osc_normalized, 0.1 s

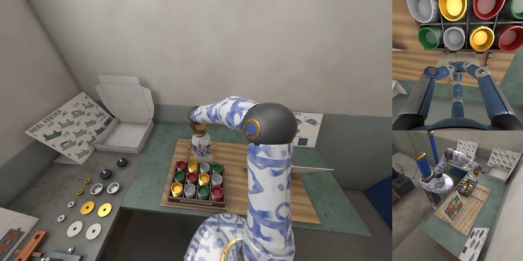R 484 157 972, 1 -13 -99, 54 84 -10, 0, tips 0 -6 145, 5 2 145, -8 5 146. Base. Camera 23 158 1566, 73 6 -68, 8 -100 0

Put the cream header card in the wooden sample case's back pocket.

[-0.008, 0.002, -0.013, -0.001, 0.000, 0.007, 0.43, 0.000, 0.000, 0.000, 0.000, 0.000, 0.000, 0.000, 0.000, 0.000, 0.000, 0.000, 0.000]
